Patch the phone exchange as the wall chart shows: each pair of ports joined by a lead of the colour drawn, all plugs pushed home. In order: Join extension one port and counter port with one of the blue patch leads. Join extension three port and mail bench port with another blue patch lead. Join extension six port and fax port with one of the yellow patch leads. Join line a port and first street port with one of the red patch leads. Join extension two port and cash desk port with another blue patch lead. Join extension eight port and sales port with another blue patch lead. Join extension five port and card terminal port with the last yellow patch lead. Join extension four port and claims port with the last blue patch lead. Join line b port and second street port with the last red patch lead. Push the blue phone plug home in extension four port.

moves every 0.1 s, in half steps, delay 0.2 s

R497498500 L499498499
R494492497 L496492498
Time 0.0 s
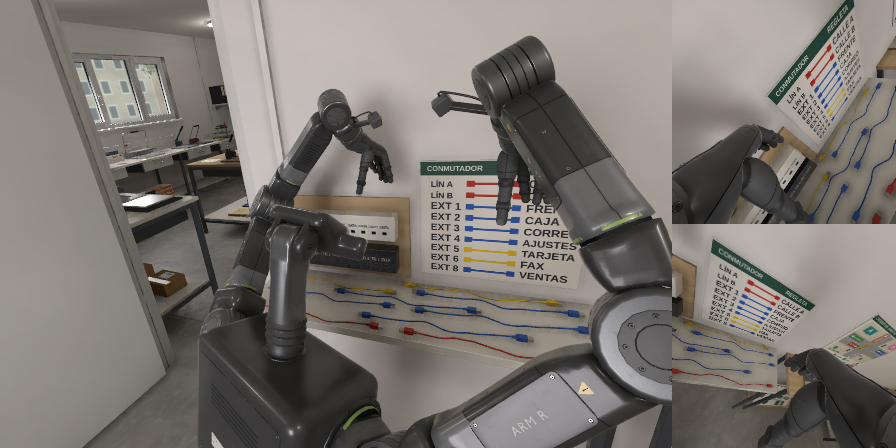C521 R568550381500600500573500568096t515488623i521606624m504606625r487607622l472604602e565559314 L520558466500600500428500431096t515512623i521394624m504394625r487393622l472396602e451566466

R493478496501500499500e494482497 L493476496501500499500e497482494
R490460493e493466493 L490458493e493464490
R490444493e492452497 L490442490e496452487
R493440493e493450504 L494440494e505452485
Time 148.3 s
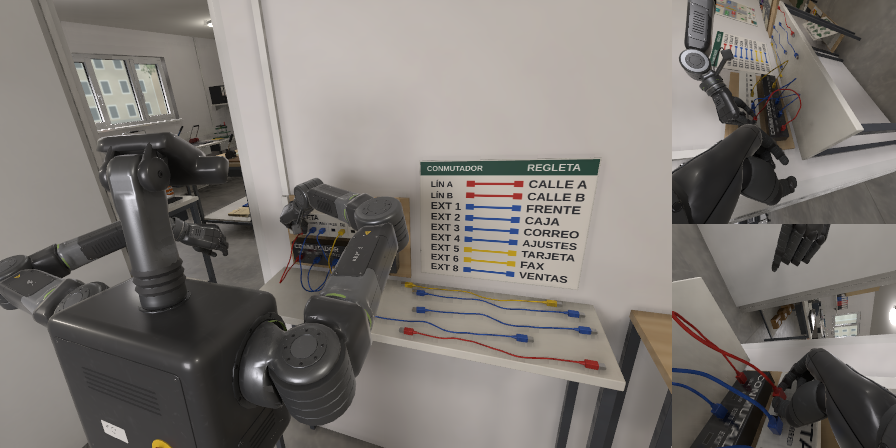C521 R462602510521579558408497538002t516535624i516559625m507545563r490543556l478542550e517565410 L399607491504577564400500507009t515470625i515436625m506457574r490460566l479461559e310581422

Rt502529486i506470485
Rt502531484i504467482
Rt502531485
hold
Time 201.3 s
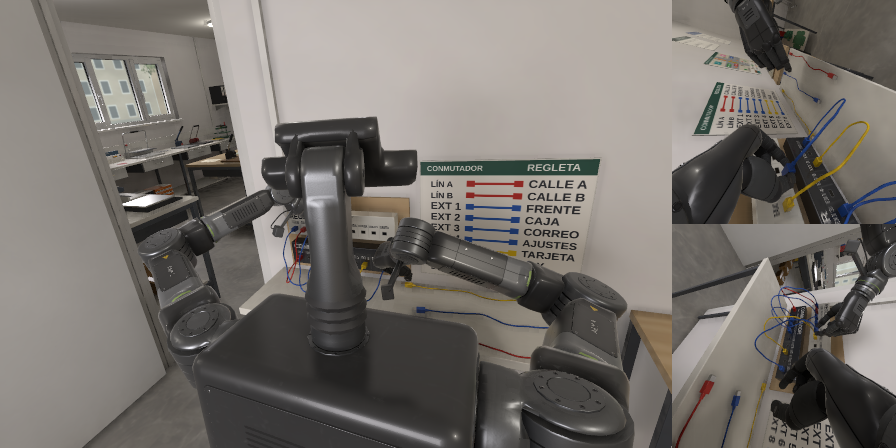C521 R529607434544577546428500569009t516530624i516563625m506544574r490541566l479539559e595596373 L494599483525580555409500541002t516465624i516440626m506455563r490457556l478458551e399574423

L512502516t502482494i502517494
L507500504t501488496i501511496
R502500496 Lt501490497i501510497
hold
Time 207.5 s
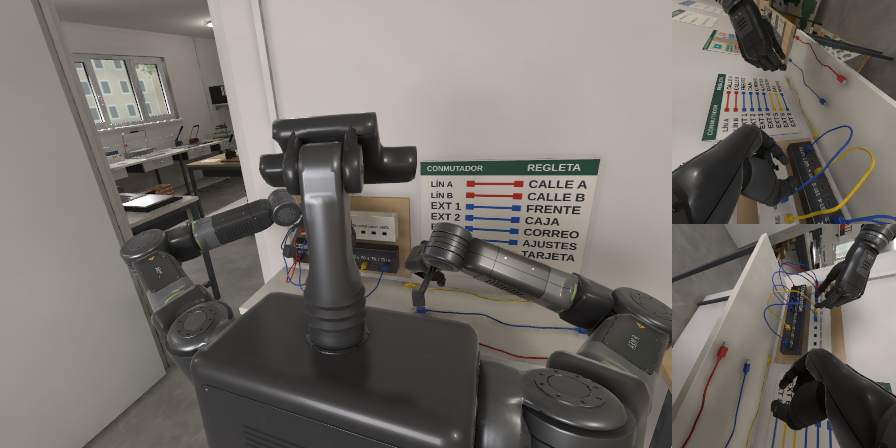C521 R547608426549577541436500577009t516530624i516563625m506544574r490541566l479539560e607597361 L496598466515573566402501522008t515470624i515437625m506457573r490461564l478461559e393572418

R590500467501516499500 L531536434494456500500
R566504473500512500500 L522526451497468500500
R539500483499508499500 L513514471497480500500
L503506486
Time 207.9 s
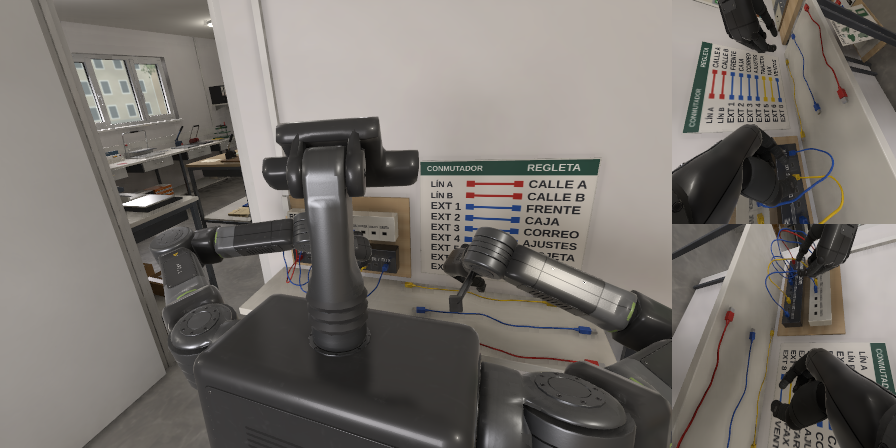C521 R567609419554577535445499584009t516530624i516563625m506544574r490541566l479539560e618599345 L502607451493576564401500490008t515470624i515437625m506457574r490460566l479461560e404575426

R501498499 L500500494500496500500
hold
R499498499
hold
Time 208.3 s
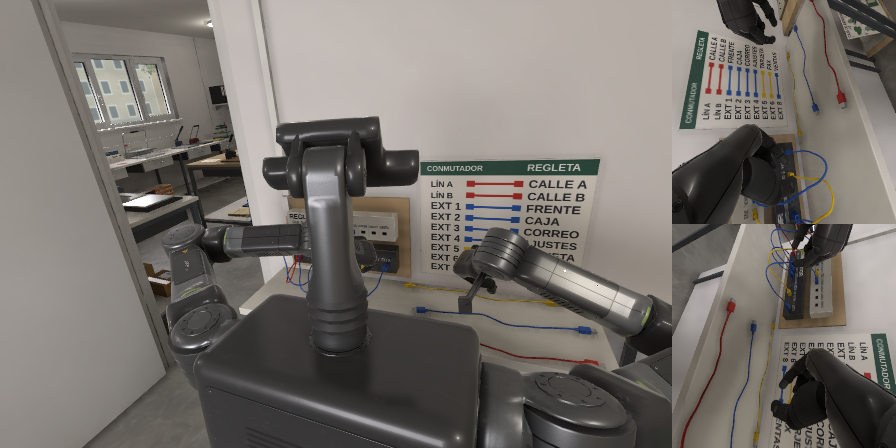C521 R573610417555577533448500586009t516530624i516563625m506544574r490541566l479539560e620598340 L503609447487577563402500480008t515470624i515437625m506457574r490460566l479461560e409575428

hold
L499498499
R497498497
hold
R499498499
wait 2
Lt500496500i502496500
Lt503477495i503491501
Lt506468485i504485502
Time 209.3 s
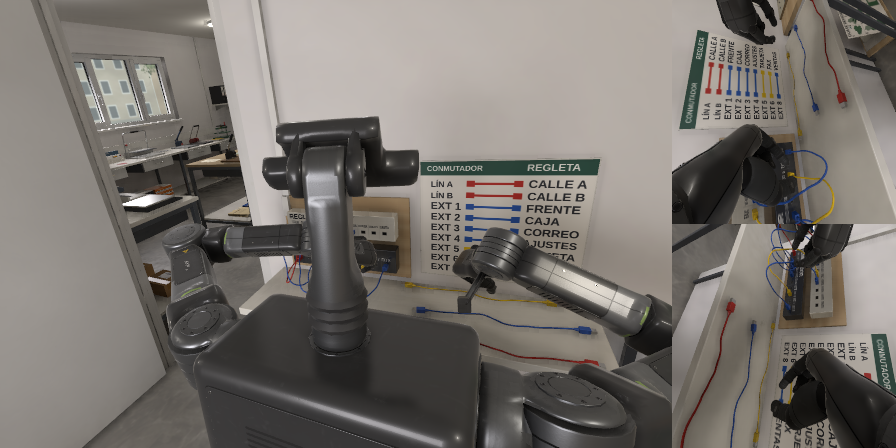C521 R572610417555577533448500586009t516530624i516563625m506544574r490541566l479539560e620598341 L503609448487577563402500480008t515470624i515437625m506457574r490460566l479461560e409575428

Lt506468483i504485502
Lt506472479i502485501
Lt505481483i502485500
Li501485498
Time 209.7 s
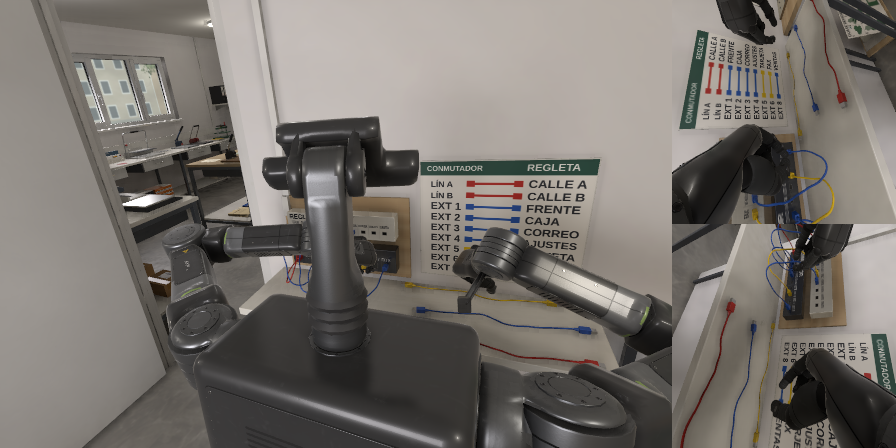C521 R572610417555577533448500586009t516530624i516563625m506544574r490541566l479539560e619598341 L503609448487577563402500480000t520440613i519422627m506457574r490460566l479461560e409575428

Lt501494494i501485497
Lt500498497i501486496
Li500491498
Li500495499
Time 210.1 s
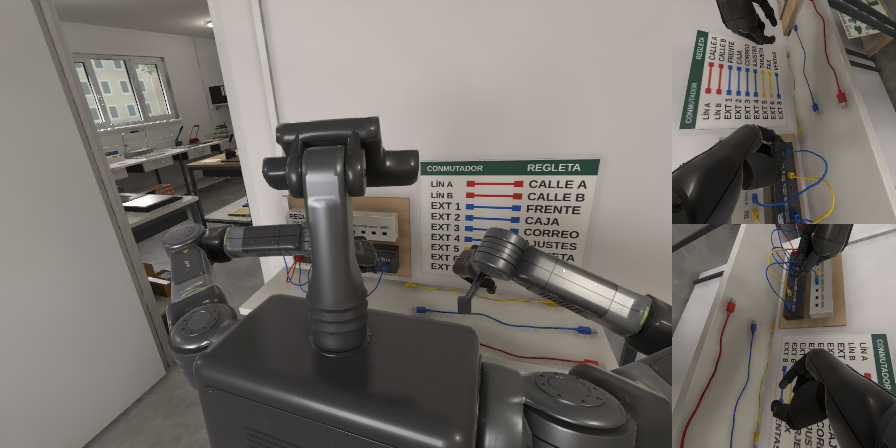C521 R572610417555577533448500586009t516530624i516563625m506544574r490541566l479539560e620598341 L503609448487577563402500480000t525422597i521404626m506456574r490460566l479460560e409575428

Li500498500
Li500497499
Li500496499
hold
L497500497i500497499
Li500497499
hold
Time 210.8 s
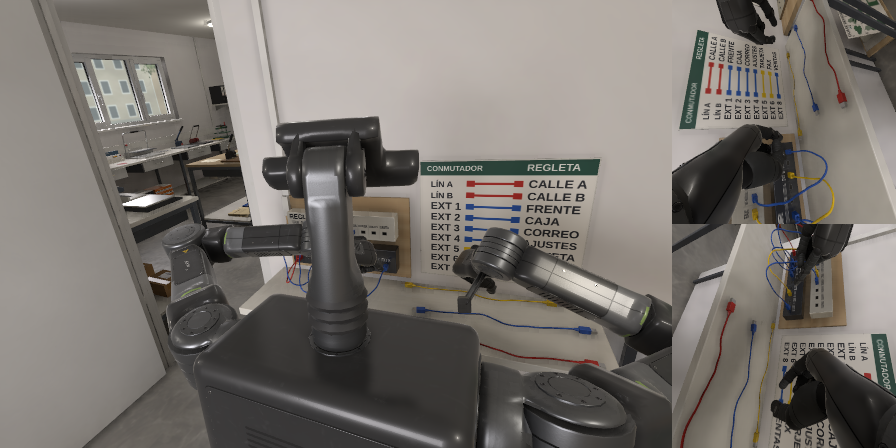C521 R572610417555577533448500586009t516530624i516563625m506544574r490541566l479539560e620598341 L503609448487577563402500480000t525421595i521390622m506456574r490460566l479461560e409575428

hold
Rt500507500i503507500
Rt504526492i504510501
Rt506532485i504515502
Rt506531482i503515501
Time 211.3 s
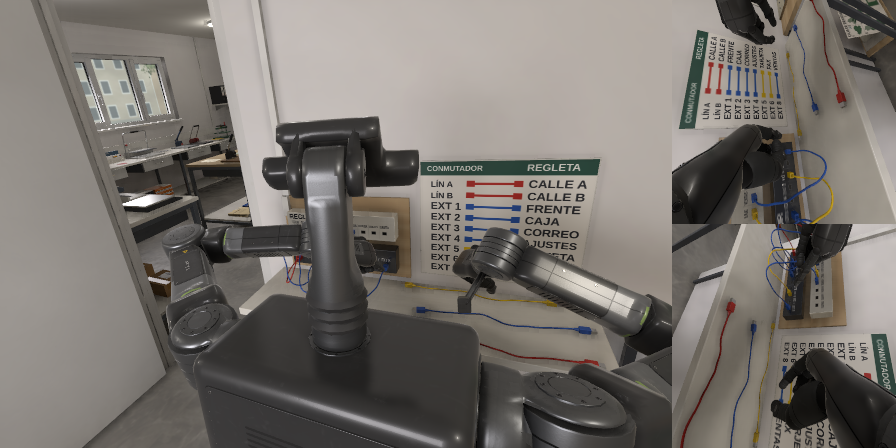C521 R572610417555577533448500586008t516531624i516565625m506544574r490541566l479539560e620598341 L503610447487577563402500480000t525421595i522387621m506456574r490460566l479461560e409575428

Rt506526479i502515500
Rt504518483i501515499
Rt502511489i500515498
Rt501505496i500513498
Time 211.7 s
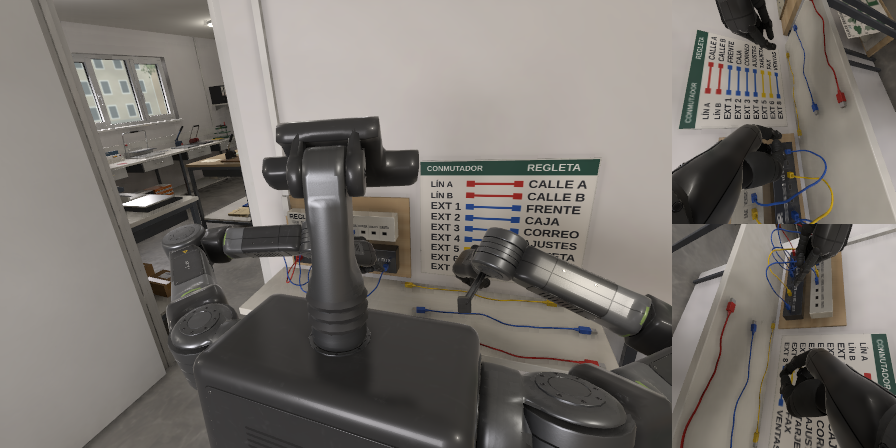C521 R572610417555577533448500586000t522564609i520581627m506544574r490541566l479539560e620598341 L503610448487577563402500480000t525421595i522387621m506456574r490460566l479461560e409575428

Rt500502498i500510498
hold
Ri500505499
hold
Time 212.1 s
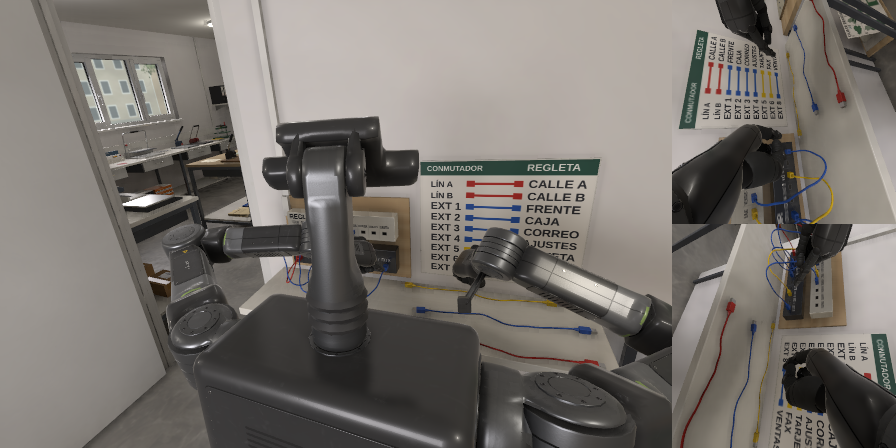C521 R572610417555577533448500586000t525579596i521600625m506544574r490541566l479539560e620598341 L503610448487577563402500480000t525421595i522387621m506456574r490460566l479461560e409575428

Ri500503500
R504500499501502501500i500503499 L503500497
R516502499501504501500i500504499 L507504496500496497500
R540510501504510502500i500505498 L514516492499490496500
R568518505507518504500 L524530488500484494500
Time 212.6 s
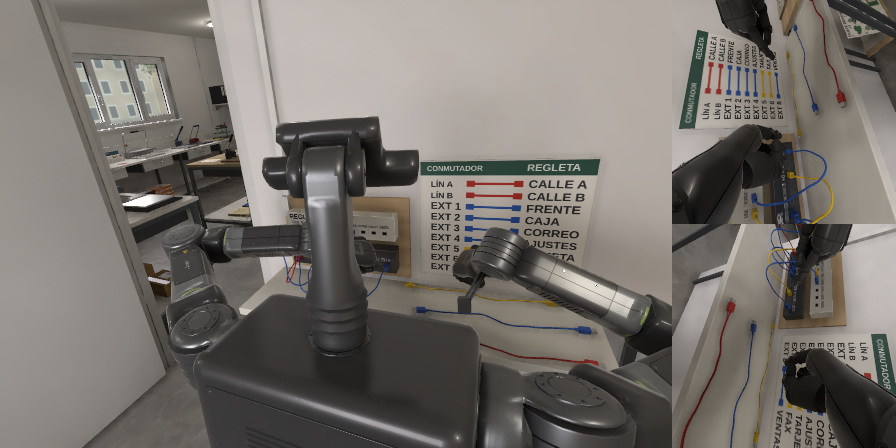C521 R573610417555577533449500586000t525579595i521606624m506544574r490541566l479539560e620599340 L503610447487577563402500480000t525421595i522387621m506456574r490460566l479461560e409575428

R597528507510526507500i500503499e522508430 L536542483502476490500
R619536509511530509500 L544550480502470487500
R630540509511532509500 L550556477502466484500
R633540512511534509500 L550558480502466484500
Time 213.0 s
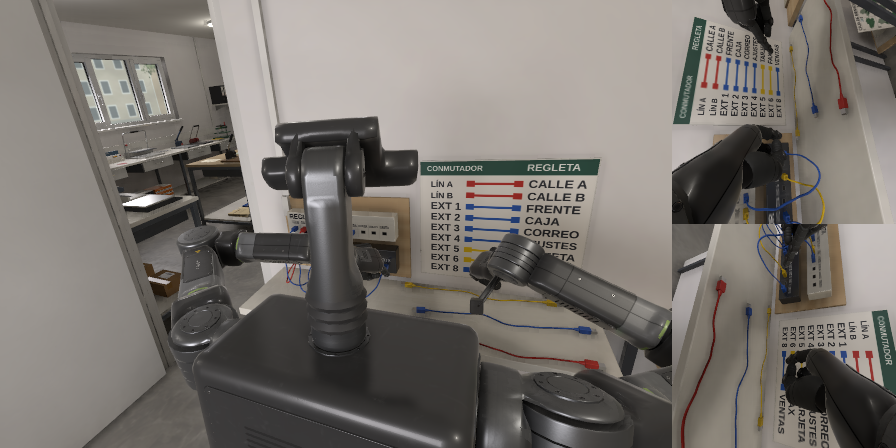C521 R585614418556577530459495591000t525579595i521612622m506544574r490541566l479539560e622600331 L508616446484577561405504470000t525421595i522387621m506456574r490460566l479461560e417578432

R626538513511534509500 L548556484500468486500e599544511
R609538513513532507500 L544552497502468487500e588538505
R583538512510528504500 L541544514502470490500
R553540515507526504500 L537538533500474492500
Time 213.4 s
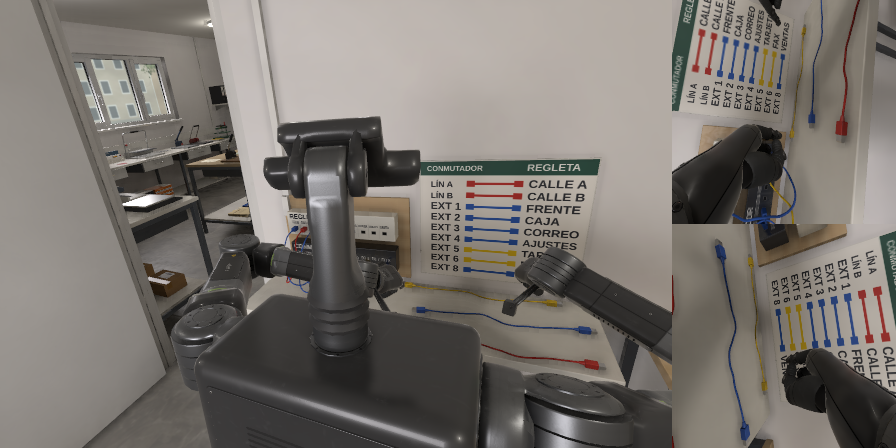C521 R612622421557579522482486597000t525579595i521613621m506544574r490541566l479539560e625603319 L518628442478579557415514448000t525421595i522387621m506456574r490460566l479461560e436587436

R529538519504524504500 L534530553500478494500
R514540520503522503500 L531526567500480494500
R508540520503520503500 L531524573500480494500e534512495
R505540520503520503500 L531524573499480496500e537510495
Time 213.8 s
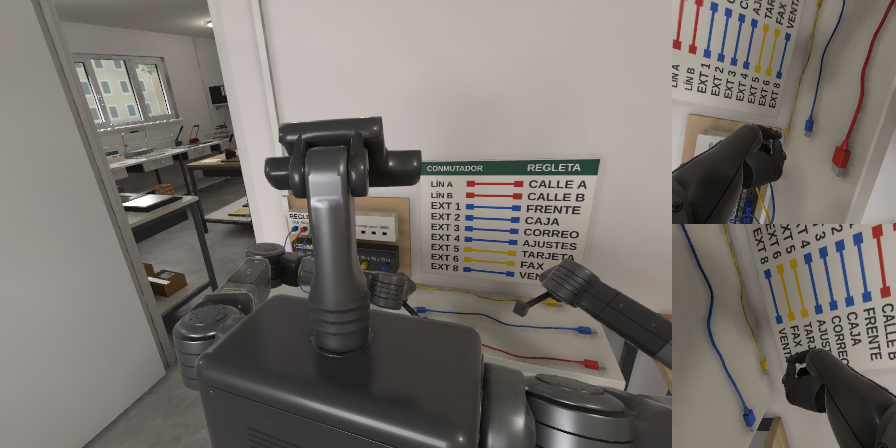C521 R626631423557580515501481598000t525579595i521613621m506544574r490541566l479539560e623607319 L526636448472580553428518433000t525421595i522387621m506456574r490460566l479461560e448593436

R505536517501520501500 L529520569499482496500e538510494
R504536516501518501500 L527518563499484496500e537512492
R502526514503514500500 L520512550502486496500e531508492
R500516508503510500500 L512508533
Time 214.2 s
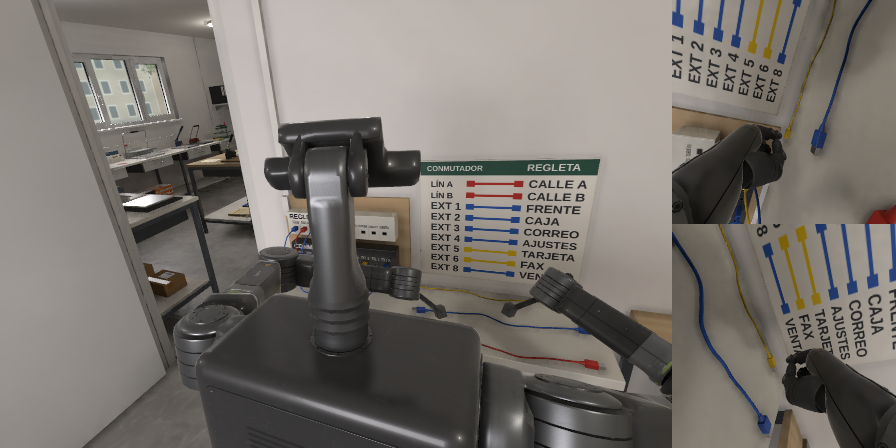C521 R627639427557582509514480597000t525579595i521613621m506544574r490541566l479539560e620612325 L532641461467581548438519424000t525421595i522387621m506456574r490460566l479461560e456596435

R498506504 L507504519501496499500
L501500507
R497498500500500500500
hold
